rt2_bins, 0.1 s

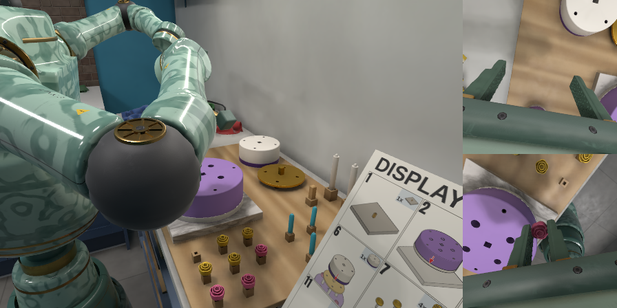R 344 -211 154, 0 -1 -100, -64 -77 0, 21. L 447 190 192, 34 3 -94, 9 -100 0, 91. Base. Camera 256 -721 431, 29 87 -40, 95 -32 -1

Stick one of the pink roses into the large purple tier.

0 132 146 132 128 128 128 255 128 128 128 128 128 128 44 128 128 128
